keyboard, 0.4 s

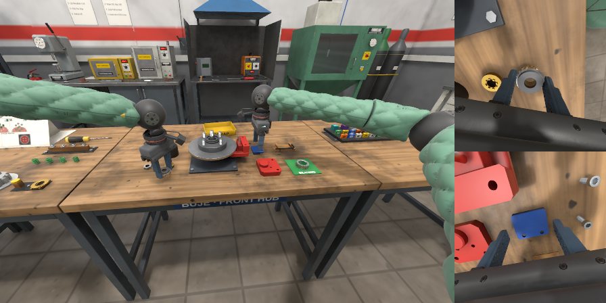R 140 366 664, 0 100 0, -9 0 100, 72. L -227 373 472, 0 100 0, -37 0 -93, 43. Base. Head -6 31. Camera 410, 0 53 85, 100 0 0

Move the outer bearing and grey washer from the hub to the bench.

R> d1 L> a1 f15 s1 x10
